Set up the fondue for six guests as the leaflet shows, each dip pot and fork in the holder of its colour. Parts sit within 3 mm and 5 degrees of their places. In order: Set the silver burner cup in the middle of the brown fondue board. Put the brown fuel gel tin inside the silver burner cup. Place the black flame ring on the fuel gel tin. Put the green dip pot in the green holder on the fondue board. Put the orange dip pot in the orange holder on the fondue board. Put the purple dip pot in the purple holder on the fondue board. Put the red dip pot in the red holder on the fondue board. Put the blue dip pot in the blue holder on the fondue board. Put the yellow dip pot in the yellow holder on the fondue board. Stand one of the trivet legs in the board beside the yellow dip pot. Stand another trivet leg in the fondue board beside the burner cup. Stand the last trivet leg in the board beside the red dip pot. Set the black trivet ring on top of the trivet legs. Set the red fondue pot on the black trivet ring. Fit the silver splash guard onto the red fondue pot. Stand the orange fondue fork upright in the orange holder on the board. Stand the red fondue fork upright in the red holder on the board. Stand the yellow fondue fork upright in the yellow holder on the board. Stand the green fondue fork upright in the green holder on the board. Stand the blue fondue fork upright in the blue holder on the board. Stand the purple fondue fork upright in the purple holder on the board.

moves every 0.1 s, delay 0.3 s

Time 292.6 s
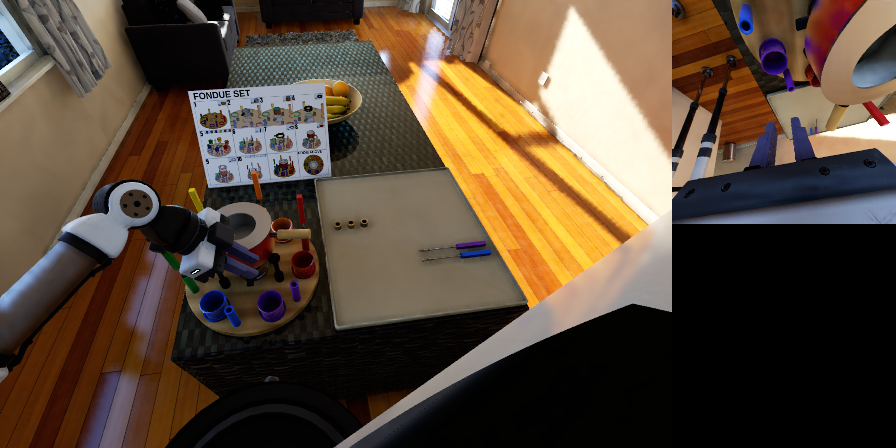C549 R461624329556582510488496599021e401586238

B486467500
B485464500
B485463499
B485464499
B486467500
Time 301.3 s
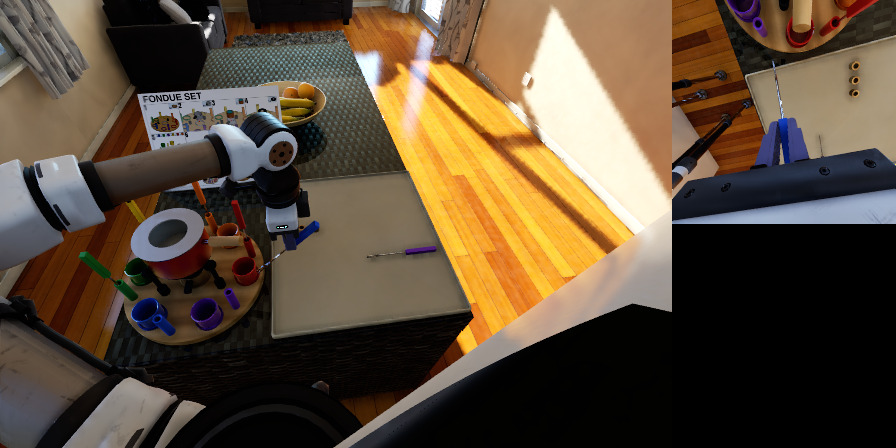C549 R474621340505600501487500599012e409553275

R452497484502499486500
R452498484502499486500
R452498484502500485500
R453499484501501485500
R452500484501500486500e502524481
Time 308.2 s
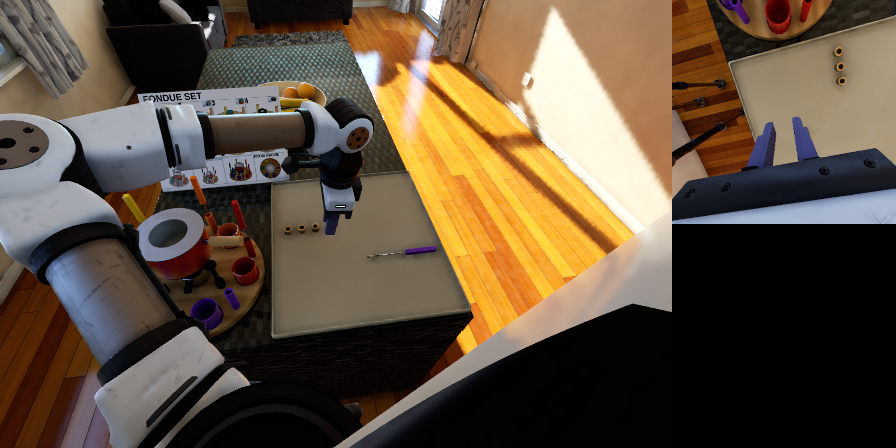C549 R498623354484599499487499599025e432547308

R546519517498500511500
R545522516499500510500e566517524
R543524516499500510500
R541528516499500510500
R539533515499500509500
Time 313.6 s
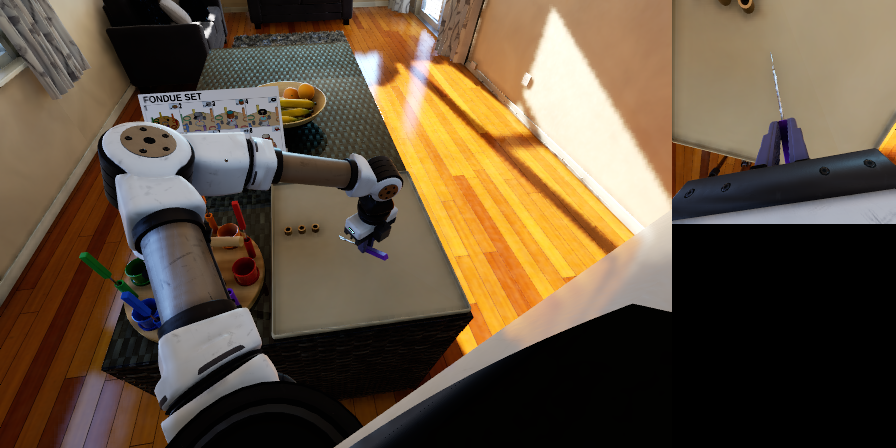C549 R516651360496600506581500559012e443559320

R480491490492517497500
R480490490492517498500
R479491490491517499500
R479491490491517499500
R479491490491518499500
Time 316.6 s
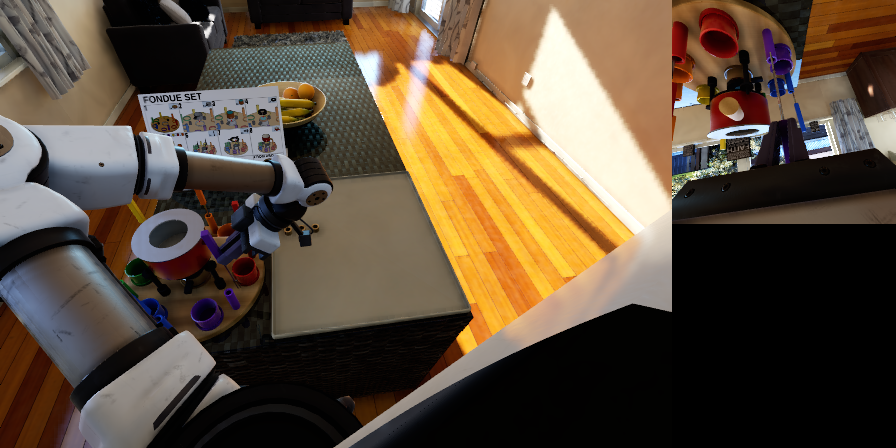C549 R443622333424562481524499403012e426541297

R499500499
hold
hold
R500502501501500501500
R500504501
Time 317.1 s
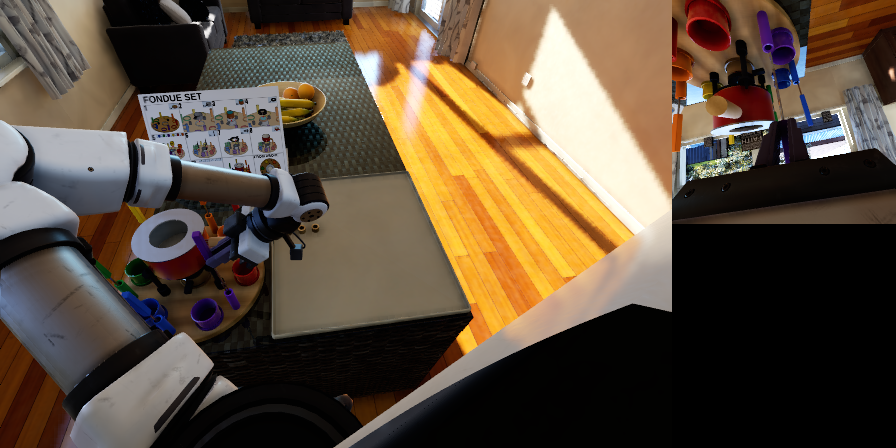C549 R439622333419558488514499401012e425539295

R500505500
R500507500
R501515500
R501523500
R500527499501501500500
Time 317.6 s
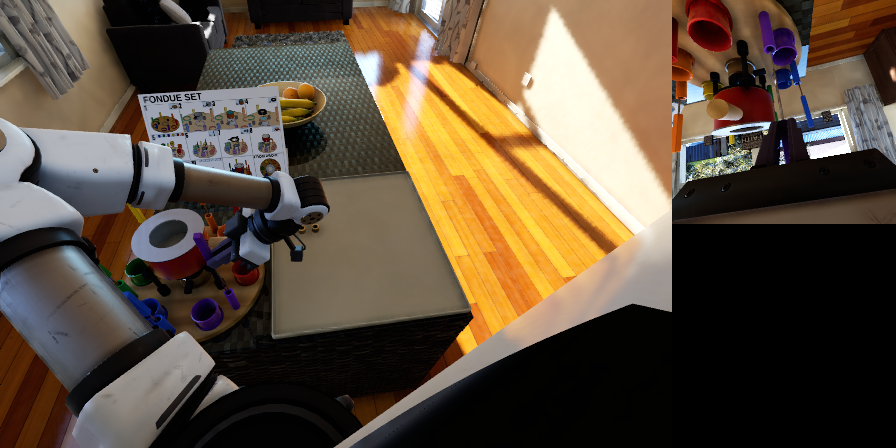C549 R439624333419557489514500401012e425540296

R500527497502501500500
R501527496503500500500
R501525497
R500517498501500500500
R500507499
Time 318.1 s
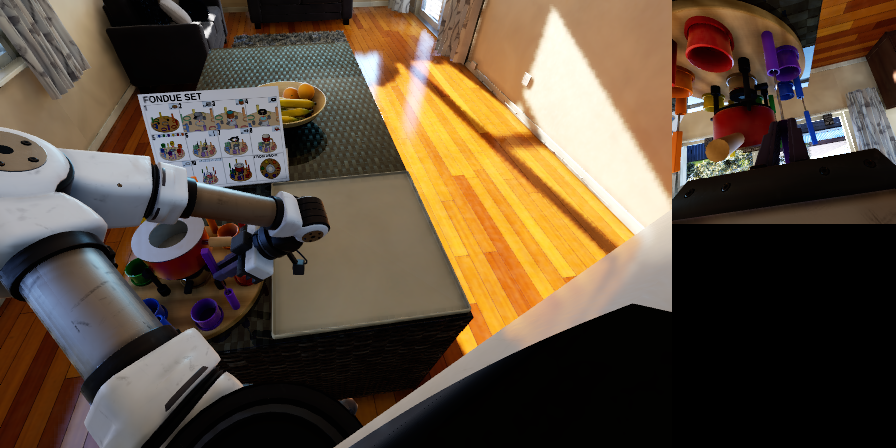C549 R439636332419557490513501401012e425548301

hold
R500501500
hold
hold
R500500500500500500500
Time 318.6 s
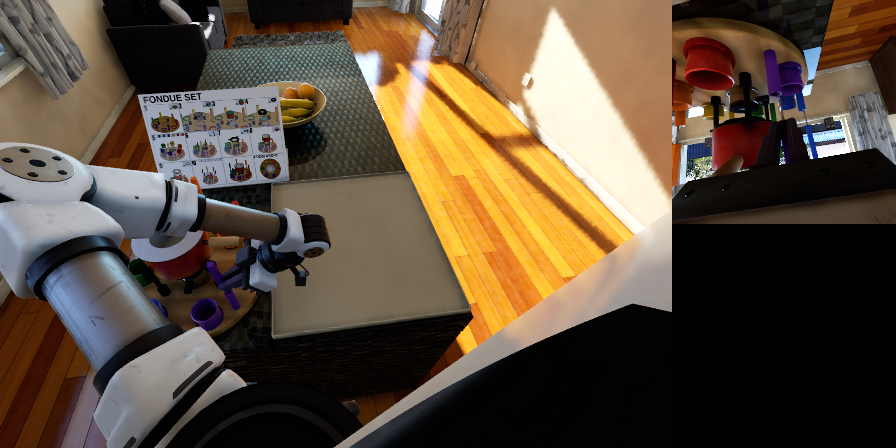C549 R440643331418557491513504401012e425553303

hold
hold
hold
R500500500500500500513
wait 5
R507495501
R516489502
R524482503
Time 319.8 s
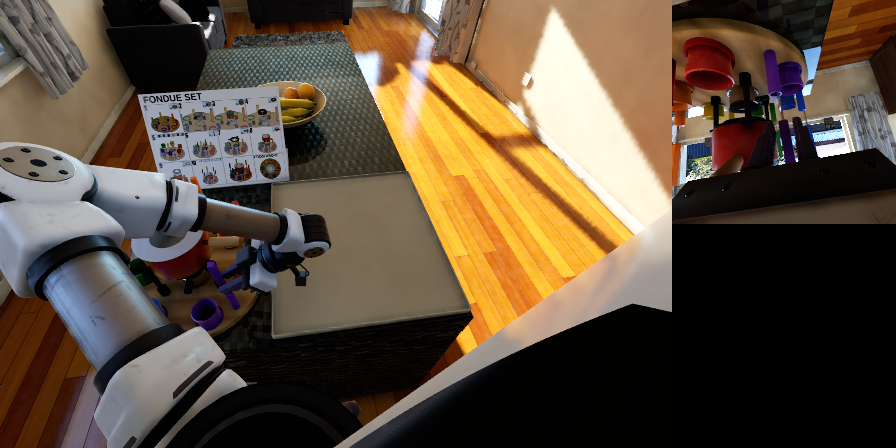C549 R440643331418557491513504401025e425553303

R530476503500500500540
R535469503500500500540e526475513
R537464504500500500540e530469512
R537461504500500500540
R535462503500500500531
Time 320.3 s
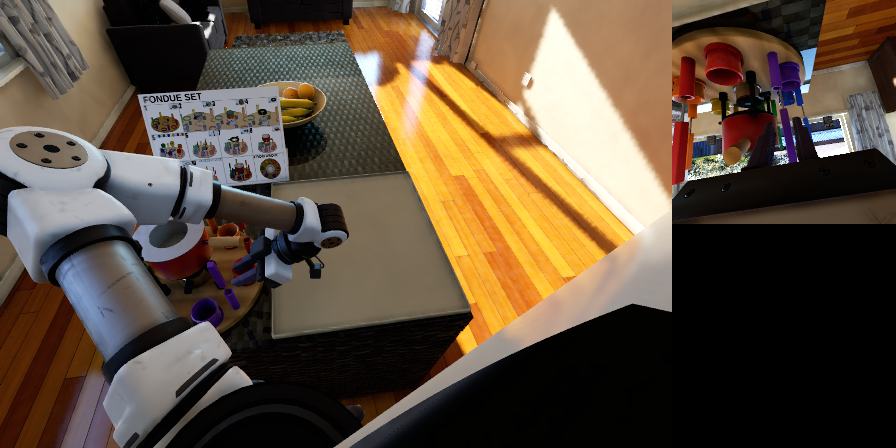C549 R448637332418557491513504401025e429551307

R531466503
R526472503
R519479502e515488503
R512486502e512489501
R505493501e507493500
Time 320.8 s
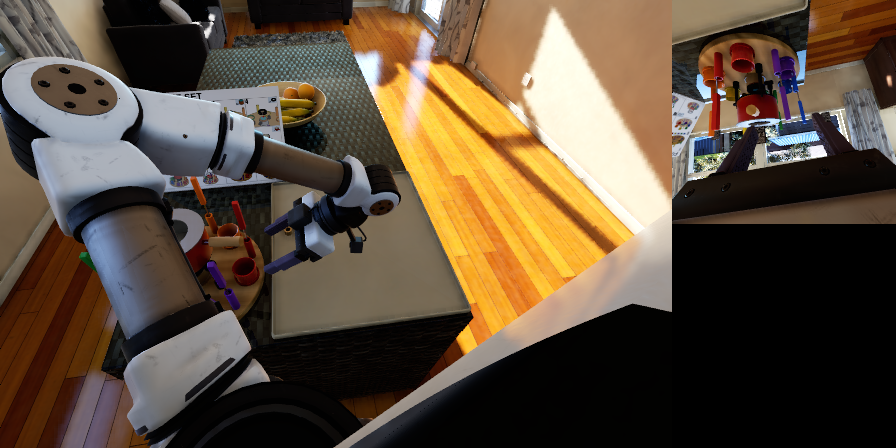C549 R469616334418557492513504401080e443538311

hold
R500500500
hold
hold
hold
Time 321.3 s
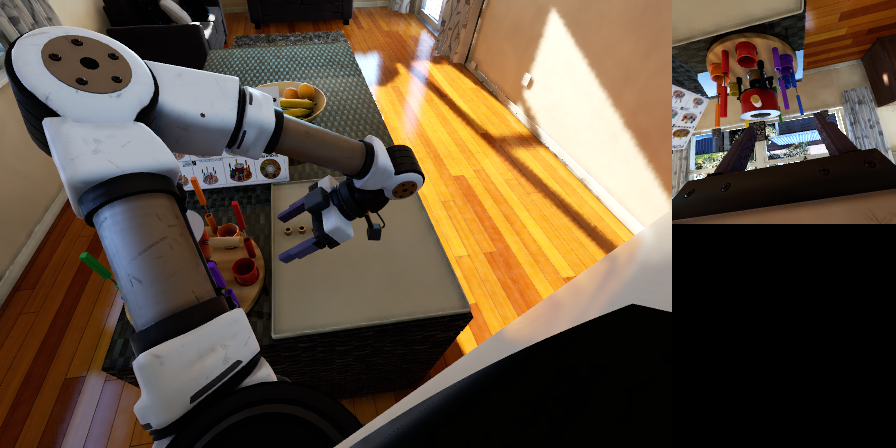C549 R475609335418557492513504401080e448533312

hold
hold
hold
hold
hold
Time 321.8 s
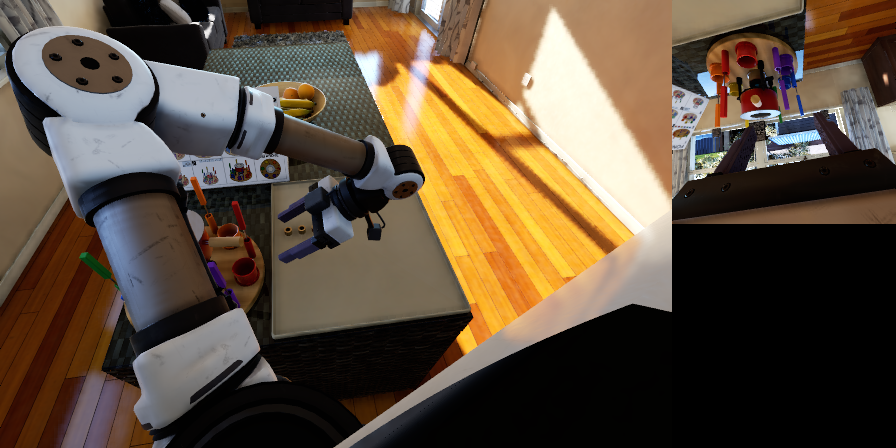C549 R475609335418557492513504401080e448533312

hold
hold
hold
hold
hold
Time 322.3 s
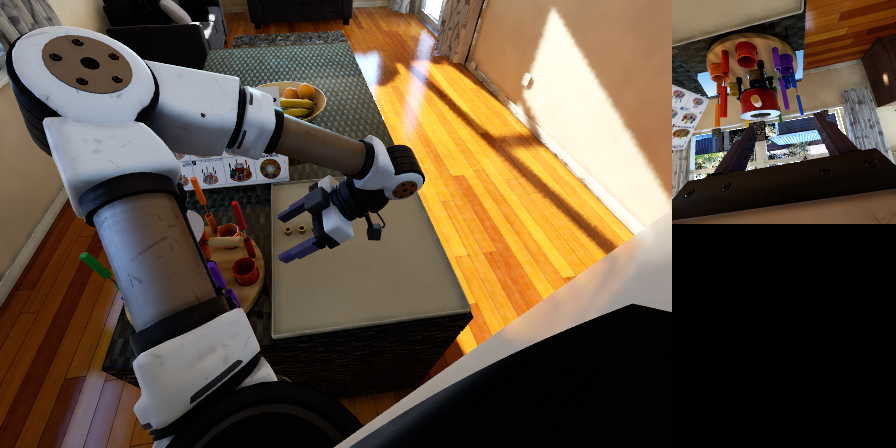C549 R475609335418557492513504401080e448533312

done
